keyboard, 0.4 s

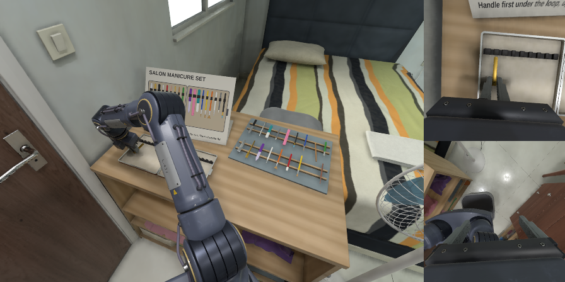R 350 337 -218, 0 100 0, 39 0 -92, 110. L -339 635 597, 10 96 25, 93 0 -38, 11. Base. Head 67 44. Camera 660, 0 70 71, 100 0 0

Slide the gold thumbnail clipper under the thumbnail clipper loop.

L> d3 f1 w7 x11
